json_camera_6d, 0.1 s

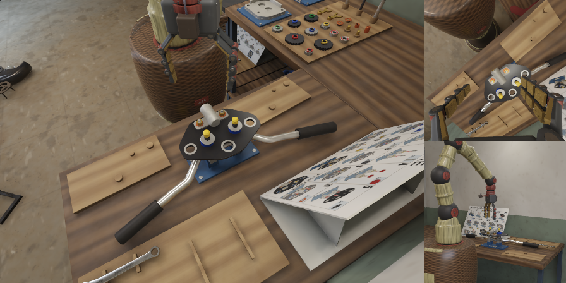R -25 -140 511, 7 57 82, 99 9 -14, 120. Camera 1422, -7 -57 -82
{"arm": {"position": [-0.025, -0.140, 0.511], "rotation": [0.149, -0.816, 0.558, 0.987, 0.085, -0.139], "gripper": 0.120}}

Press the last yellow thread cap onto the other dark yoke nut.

{"arm": {"position": [-0.036, -0.138, 0.516], "rotation": [0.041, -0.821, 0.570, 0.997, -0.003, -0.076], "gripper": 0.080}}
